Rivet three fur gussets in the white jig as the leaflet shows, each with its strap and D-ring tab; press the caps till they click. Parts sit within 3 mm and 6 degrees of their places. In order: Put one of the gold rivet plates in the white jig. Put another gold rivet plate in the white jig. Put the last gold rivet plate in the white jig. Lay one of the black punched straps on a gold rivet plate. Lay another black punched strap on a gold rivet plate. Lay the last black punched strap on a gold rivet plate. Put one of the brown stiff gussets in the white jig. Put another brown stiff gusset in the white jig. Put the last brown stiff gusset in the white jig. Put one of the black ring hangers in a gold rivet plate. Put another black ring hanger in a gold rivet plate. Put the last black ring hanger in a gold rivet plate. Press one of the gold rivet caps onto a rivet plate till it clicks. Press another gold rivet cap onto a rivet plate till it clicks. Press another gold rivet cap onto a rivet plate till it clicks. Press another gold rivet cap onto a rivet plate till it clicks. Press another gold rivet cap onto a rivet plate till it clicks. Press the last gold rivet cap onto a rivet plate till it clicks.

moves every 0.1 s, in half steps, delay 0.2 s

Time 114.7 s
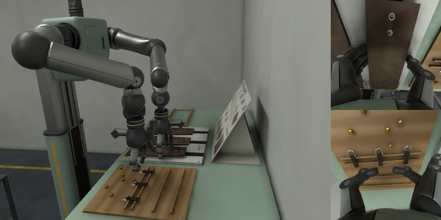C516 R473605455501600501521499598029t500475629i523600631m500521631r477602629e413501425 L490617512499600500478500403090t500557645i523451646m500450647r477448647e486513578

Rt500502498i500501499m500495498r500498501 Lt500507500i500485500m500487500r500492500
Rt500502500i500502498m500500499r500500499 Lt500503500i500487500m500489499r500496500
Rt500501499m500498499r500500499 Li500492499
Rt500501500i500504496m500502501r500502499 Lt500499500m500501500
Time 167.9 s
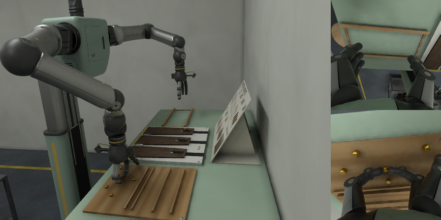C516 R455621462502600503521496598009t500486629i523602629m500512631r477602629e405505424 L518586643500600499478499402105t500562645i523440647m500439646r477439646e470490693

Rt500501498i500497503m500496497r500497503
Ri500494505r500494505
R500492500t500503498i500494505m500496498r500494505e508494501
R498480501i500494505r500494505
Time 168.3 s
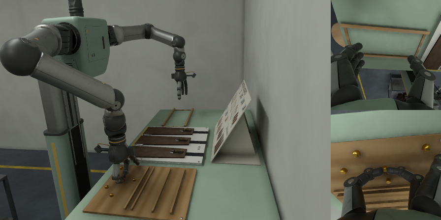C516 R455621462502600503521496598007t500485629i523600631m500510630r477600632e405505424 L518586643500600499478499402105t500562645i523440647m500439646r477439646e470490693

R500468503i500494505r500494505
R501458504t500503499r500494504
R507458512i500499501r500498501
R513470525
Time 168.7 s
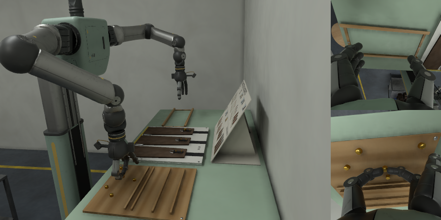C516 R455616463502600503521496598007t500486629i523594636m500510630r477594637e404503424 L518586643500600499478499402105t500562645i523440647m500439646r477439646e470490693

R526482543r500498501
R538490559r500496503
R546494573
R550498582498500501500e606506534
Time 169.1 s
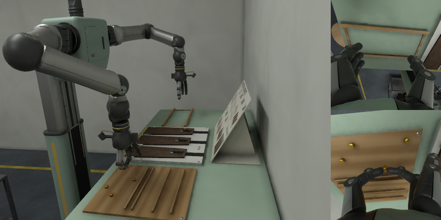C516 R459611469502600503521496598007t500486629i523594637m500510631r477591638e407502424 L518586643500600499478499402105t500562645i523440647m500439646r477439646e470490693

R555498589
R555498589r500501499
R553498590
R555498589
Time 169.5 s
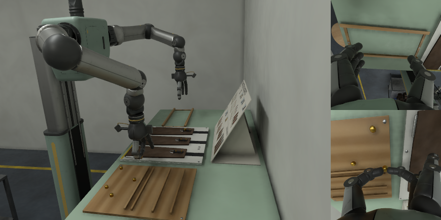C516 R471610488502600503521497598007t500486629i523594637m500510631r477588640e429504431 L518586643500600499478499402105t500562645i523440647m500439646r477439646e470490693

R555498589r500499500e587508568
R556498590e583504573
R558498589r500498501
R556498588
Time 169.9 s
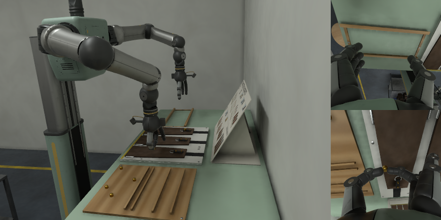C516 R483610508501600503521497598007t500486629i523594637m500510631r477588640e448507445 L518586643500600499478499402105t500562645i523440647m500439646r477439646e470490693

R555498589
R555498589
R555498589
R555498589e545502596
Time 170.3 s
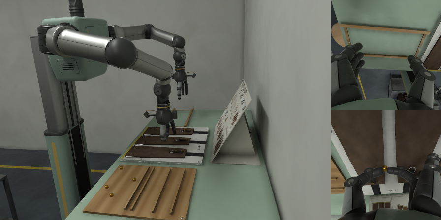C516 R495610527501600503521497598007t500486629i523594637m500510631r477587640e463509463 L518586643500600499478499402105t500562645i523440647m500439646r477439646e470490693

R555498589e540502602
R555498586e531502601
R554500587
R558496589
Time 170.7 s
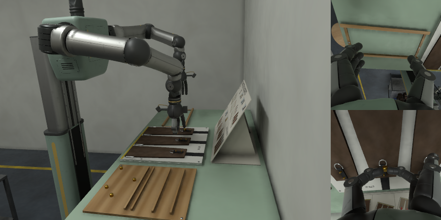C516 R508610547501600503521497598007t500486629i523594637m500510631r477587640e473510484 L518586643500600499478499402105t500562645i523440647m500439646r477439646e470489693

R552498585
R548502579
R537508557
R517514527
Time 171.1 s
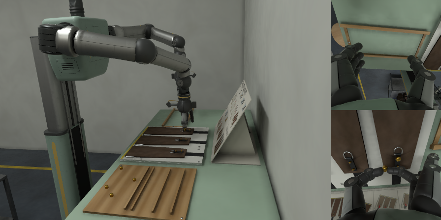C516 R520611567500600503521497598007t500486629i523594637m500510631r477587640e477511508 L518586643500600499478499402105t500562645i523440647m500439646r477439646e470490693

R505514506
hold
R498500497500500497500
hold
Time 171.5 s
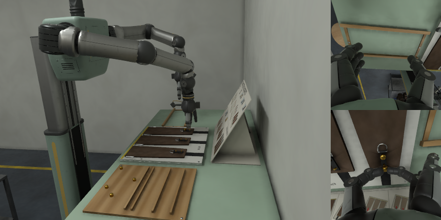C516 R524614573501600503521497598007t500486629i523594637m500510631r477587640e476513522 L518586643500600499478499402105t500562645i523440647m500439646r477439646e470490693

hold
R495502496
R494506495
R495508496
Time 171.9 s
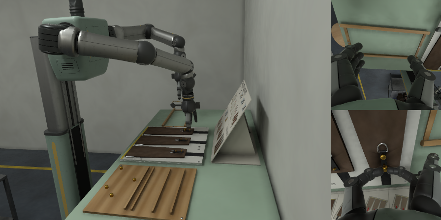C516 R524614573501600503521497598007t500486629i523594637m500510631r477587640e476513521 L518586643500600499478499402105t500562645i523440647m500439646r477439646e470490693

R496506498
R496504498
R496504498
R496504498
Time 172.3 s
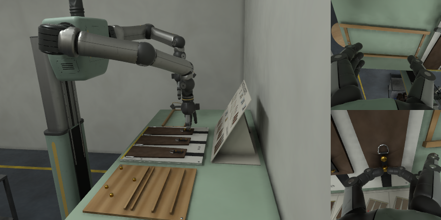C516 R524616573501600503521497598007t500486629i523594637m500510631r477587640e475514521 L518586643500600499478499402105t500562645i523440647m500439646r477439646e470490693

R496504498
hold
hold
hold
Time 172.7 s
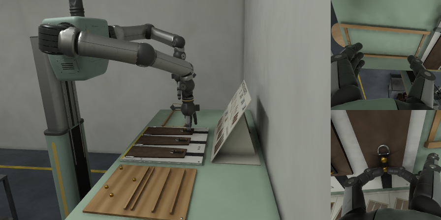C516 R523617572501600503521497598007t500486629i523594637m500510631r477587640e475515522 L518586643500600499478499402105t500562645i523440647m500439646r477439646e470490693

hold
hold
R494498499
R493498498t500503498m500497499
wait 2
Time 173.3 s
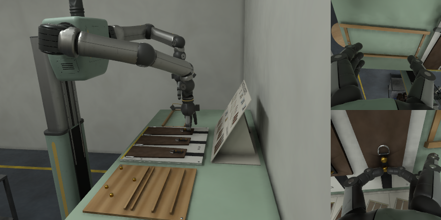C516 R523617572502600503521497598007t500486629i523594637m500510631r477587640e475515521 L518586643500600499478499402105t500562645i523440647m500439646r477439646e470490693

R494502499t500504497m500495498
R494506499t500506496i500499501m500492496r500498501
R494510499t500507496i500498502m500490495r500495503
R494512499i500497502r500494503
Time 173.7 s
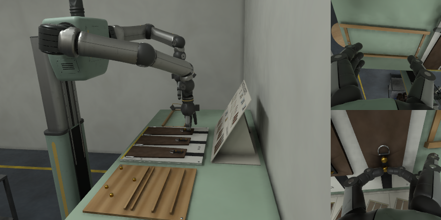C516 R523617572502600503521497598007t500486629i523594637m500510631r477587640e475515521 L518586643500600499478499402105t500562645i523440647m500439646r477439646e470490693

R494510499501500502500i500497502r500494503
Rt500506497i500498501
hold
hold
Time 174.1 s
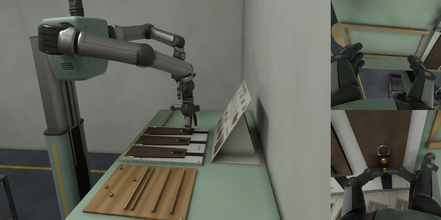C516 R524618572501600503521497598007t500486628i523588641m500510630r477581644e475516522 L518586643500600499478499402105t500562645i523440647m500439646r477439646e470490693

R493504498t500505498m500492498r500498501
R493500498m500494498
R493496498t500504498
R493492498m500495499
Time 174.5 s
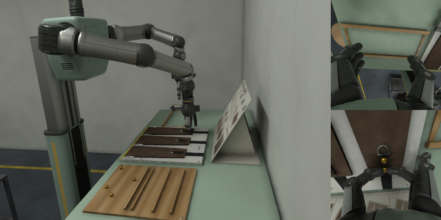C516 R523618572501600503521496598007t500486628i523584643m500510630r477579644e475516522 L518587643500600499478499402105t500562645i523440647m500439646r477439646e470490693

Ri500505497m500496499r500501500
R494494499t500503498i500506496r500502499
Ri500506496r500503498
Ri500505497r500504498
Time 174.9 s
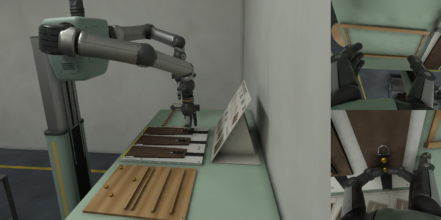C516 R523617572501600503521497598006t500486629i523585643m500510631r477578645e475515521 L518587643500600499478499402105t500562645i523440647m500439646r477439646e470490693

Rr500504498
R494500499i500504497m500497499r500503498
R494504499r500503499
hold
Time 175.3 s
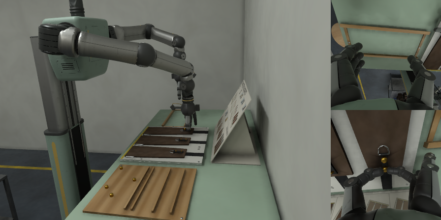C516 R523617572501600503521497598006t500486629i523590639m500510631r477583643e475515521 L518586643500600499478499402105t500562645i523440647m500439646r477439646e470490693

Ri500499500r500502499
hold
Ri500497502
Rt500502499m500498499
Rt500501500i500499500m500499500
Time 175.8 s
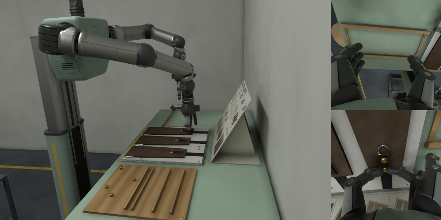C516 R523617572501600503521497598006t500486629i523590639m500510631r477586641e475516521 L518586643500600499478499402105t500562645i523440647m500439646r477439646e470490693

Rt500499500i500501499m500501500
hold
Rt500498500m500501500
R498500497m500502500
Rt500496500m500504500
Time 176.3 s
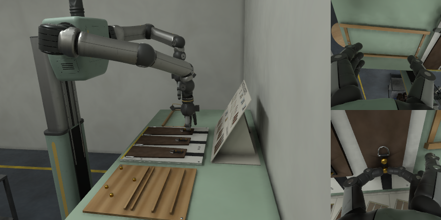C516 R523617573501600503521497598008t500485629i523590639m500511631r477586641e475516521 L518586643500600499478499402105t500562645i523440647m500439646r477439646e470490693

Rt500496500i500505497m500506500r500506497
Rt500498500i500509494r500511493
Ri500509493r500512491
R496494498i500506495r500507494
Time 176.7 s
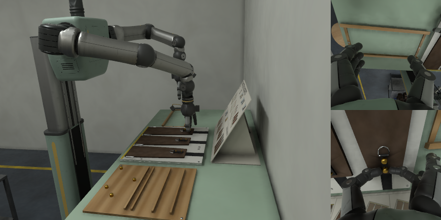C516 R523618572501600503521497598016t500482629i523593637m500515631r477590639e475516522 L518586643500600499478499402105t500562645i523440647m500439646r477439646e470490693

R496484498i500504497r500506495
R494472495i500503498r500505496
R482466476i500504497
R467468455e508476430
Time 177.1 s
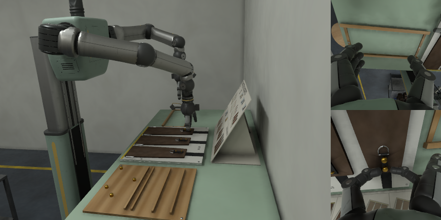C516 R523616573501600503521496598018t500481629i523600632m500517631r477600631e475515521 L518586643500600499478499402105t500562645i523440647m500439646r477439646e470490693

R453480433
R441492419
R436498413
R435500411
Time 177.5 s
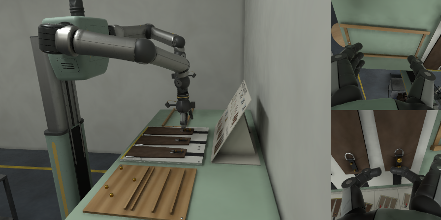C516 R516610561502600503521497598018t500481629i523602630m500517631r477603629e477511505 L518586643500600499478499402105t500562645i523440647m500439646r477439646e470489693

R434500410e472496401
R434500407e466492403
R436498408e460496408
R434500407e454494410
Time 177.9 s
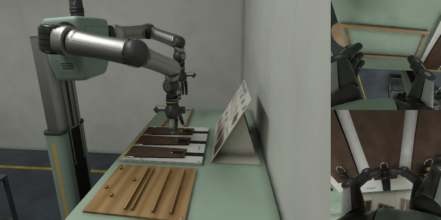C516 R502610542502600503521496598018t500481629i523602629m500517631r477603629e472511481 L518586643500600499478499402105t500562645i523440647m500439646r477439646e470489693

R435500411
R437498410
R436500408
R435500411
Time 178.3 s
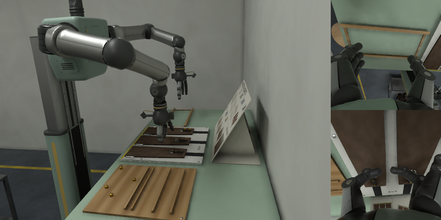C516 R489610522502600503521496598018t500481629i523602629m500517631r477603629e462509461 L518586643500600499478499402105t500562645i523440647m500439646r477439646e470490693

R435500411
R437498410e419484433
R437500410e414484439
R437500410e402486440
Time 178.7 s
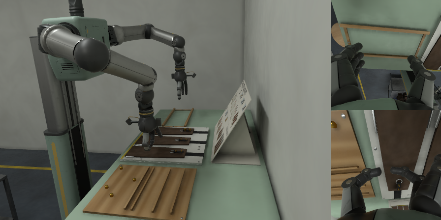C516 R476610502502600503521496598018t500481629i523602629m500517631r477603629e446508443 L518586643500600499478499402105t500562645i523440647m500439646r477439646e470490693

R434500410e394488446
R435498411e394484456
R434498410
R437500410
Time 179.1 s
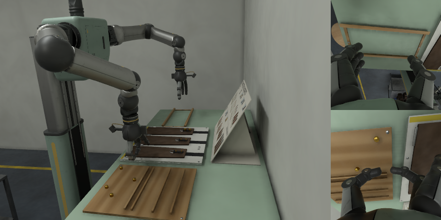C516 R462610482502600503521496598018t500481629i523602629m500517631r477603629e424504430 L518586643500600499478499402105t500562645i523440647m500439646r477439646e470490693

R438500412
R436500413
R442510421
R452520434
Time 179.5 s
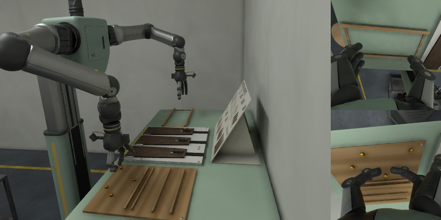C516 R449610463502600503521496598018t500481629i523602629m500517631r477603629e399501423 L518586643500600499478499402105t500562645i523440647m500439646r477439646e470489693

R473526463
R492528489
R498518501
R500504503
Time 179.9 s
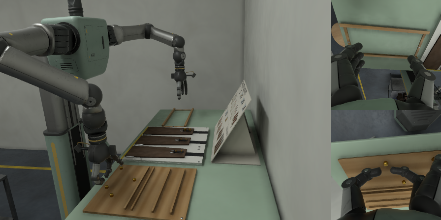C516 R441615451502600503521496598018t500481629i523602629m500517631r477603629e385500423 L518586642500600499478499402105t500562645i523440647m500439646r477439646e470489693

hold
hold
hold
hold
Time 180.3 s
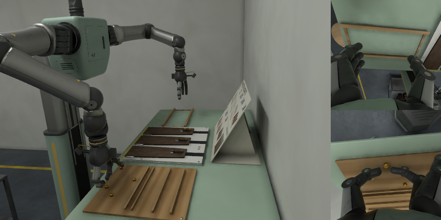C516 R441617451502600503521497598018t500481629i523602629m500517631r477603629e386500423 L518586643500600499478499402105t500562645i523440647m500439646r477439646e470489693

R502498503
hold
hold
hold
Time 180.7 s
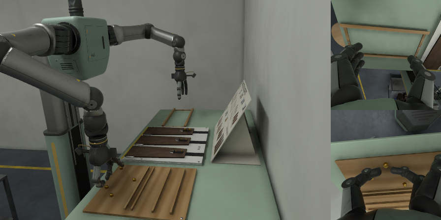C516 R442617451502600503521497598018t500481629i523602629m500517631r477603629e386500423 L518586643500600499478499402105t500562645i523440647m500439646r477439646e470489693

R498508501
R498518501
R498520501
R500516500
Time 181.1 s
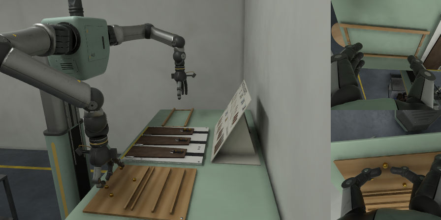C516 R442619452502600503521497598018t500481629i523602629m500517631r477603629e387501423 L518586643500600499478499402105t500562645i523440647m500439646r477439646e470489693

R498510501
hold
hold
hold
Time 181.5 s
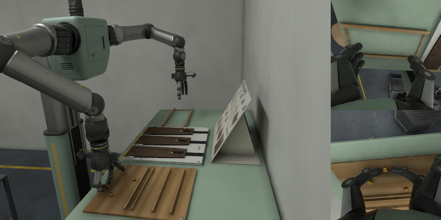C516 R442621452502600503521496598018t500481629i523602629m500517631r477603629e389502423 L518586642500600499478499402105t500562645i523440647m500439646r477439646e470489693

Rt500503501m500496500
Rt500505501m500495500
Rt500505500m500495500
Rt500504500m500495500
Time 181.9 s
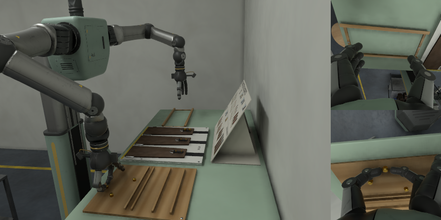C516 R442621452502600503521497598015t500483629i523602629m500515631r477603629e389502423 L518586643500600499478499402105t500562645i523440647m500439646r477439646e470489693

Rt500504500m500495500
Rt500499499m500499499
Rt500501498i500498501m500496497r500499501
Ri500494505r500496504
R498492501t500502498i500494505m500496498r500494505
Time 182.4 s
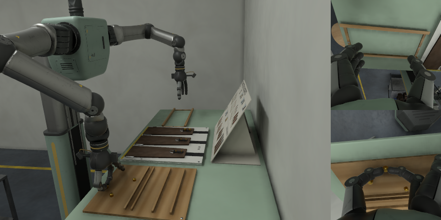C516 R442621452502600503521497598007t500486630i523602629m500511632r477603629e389502423 L518586643500600499478499402105t500562645i523440647m500439646r477439646e470489693

R498478501i500494505r500494505
R500466503i500494505r500495504
R503456508i500493505r500495504
R511458515t500502499i500496503m500497499r500497502
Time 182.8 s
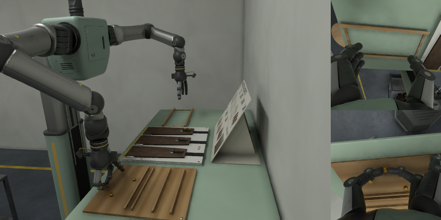C516 R442619451502600503521497598007t500486629i523596634m500511630r477597634e388501423 L518586642500600499478499402105t500562645i523440647m500439646r477439646e470489693

R520468527i500499500r500499500
R533482545r500501499
R549492561i500499500r500499501e584504500
R559496574
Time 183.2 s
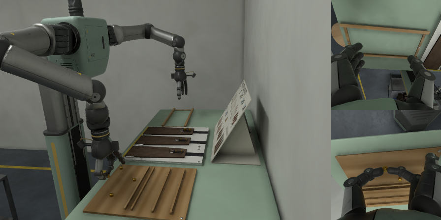C516 R444611455502600503521497598007t500486629i523591638m500510631r477593637e387500423 L518586643500600499478499402105t500562645i523440647m500439646r477439646e470489693

R566496583
R565500589i500501500r500501499
R565500589
R568498589e619512544
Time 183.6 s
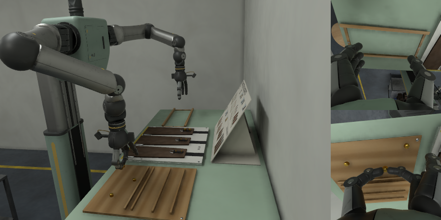C516 R456610470502600503521497598007t500486629i523590638m500510631r477592638e408502424 L518586642500600499478499402105t500562645i523440647m500439646r477439646e470489693

R566498588r500499500e611510550
R569498588e608508560
R568498589r500498501
R565498586
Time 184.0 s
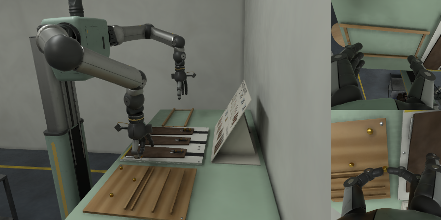C516 R471610489502600503521497598007t500486629i523591638m500510631r477593637e432505434 L518586643500600499478499402105t500562645i523440647m500439646r477439646e470490693

R565498586
R566498588
R565498586
R566498588e567506592
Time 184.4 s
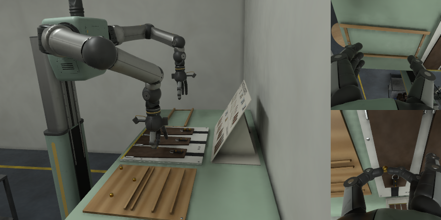C516 R488610512501600503521497598007t500486629i523591638m500510631r477591637e456508453 L518586643500600499478499402105t500562645i523440647m500439646r477439646e470490693

R567498585e559500591
R566500583
R561502580
R546508560
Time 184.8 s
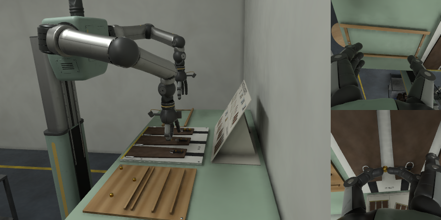C516 R501610528501600503521497598007t500486629i523591638m500510631r477591638e467509468 L518586643500600499478499402105t500562645i523440647m500439646r477439646e470489693

R524516532
R507516510
R500508497
hold
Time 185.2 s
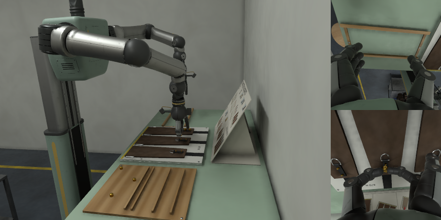C516 R511612542501600503521497598007t500486629i523591638m500510631r477591638e473511484 L518587643500600499478499402105t500562645i523440647m500439646r477439646e470490693

hold
hold
R496502501
R494504499
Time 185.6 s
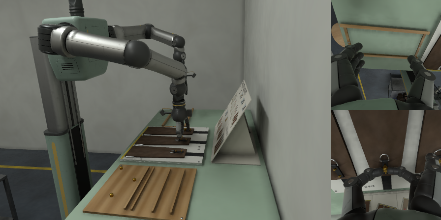C516 R511614542501600503521497598007t500486629i523591638m500510631r477591638e473512484 L518586643500600499478499402105t500562645i523440647m500439646r477439646e470490693

R493506498
R495506496
R496506498
R499504498
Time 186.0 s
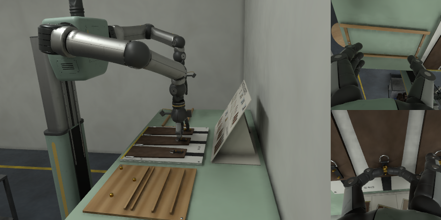C516 R511615542501600503521497598007t500486629i523591638m500510631r477591638e473513484 L518586643500600499478499402105t500562645i523440647m500439646r477439646e470490693

R497504500
R497504500
hold
hold
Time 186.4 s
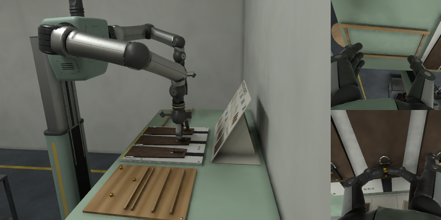C516 R511616542501600503521496598007t500486629i523591638m500510631r477591638e473513484 L518586643500600499478499402105t500562645i523440647m500439646r477439646e470490693

hold
hold
hold
R498498497
R496498495
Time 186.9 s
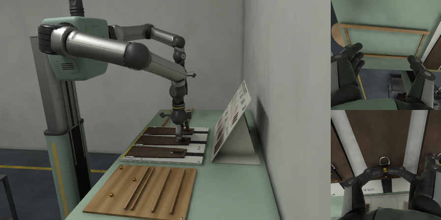C516 R511617542501600503521497598007t500486629i523591638m500510631r477591638e472514484 L518586643500600499478499402105t500562645i523440647m500439646r477439646e470490693

hold
hold
hold
R497502500m500495497r500499501
